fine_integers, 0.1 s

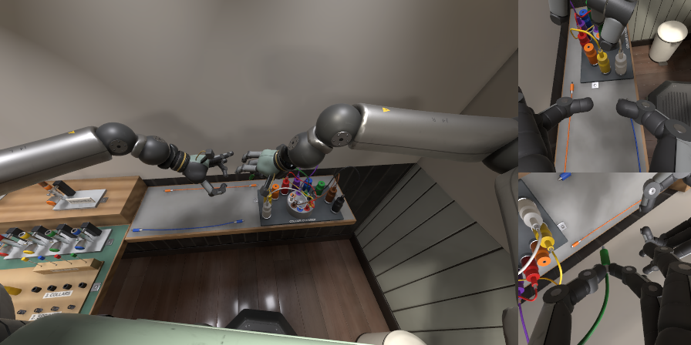R 527 51 1100, 41 50 -77, 2 83 55, 0, tips 0 -6 144, 23 55 150, 0 11 147, -23 49 150. L 517 151 1059, 20 -70 -68, -98 -8 -20, 25, tips 0 22 129, 23 -101 130, 0 -20 130, -23 -95 136. Base. Camera 135 11 1513, 69 6 -72, 8 -100 0
52666,5109,109969,1887,26225,7814,0,0,-646,14372,2303,5480,15033,0,1100,14702,-2303,4930,14966,51741,15116,105947,18126,-18229,9763,2468,0,2215,12880,2303,-10127,13044,0,-2023,13026,-2303,-9504,13558,0,0,0

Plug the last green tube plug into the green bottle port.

52671,-234,110652,387,26222,7723,0,0,1240,13299,2303,5528,15024,0,-2366,12681,-2303,5033,14976,50667,17101,105698,16368,-21829,9417,2442,0,2255,12884,2303,-10324,12848,0,-2010,13034,-2303,-9975,13114,3,0,-3
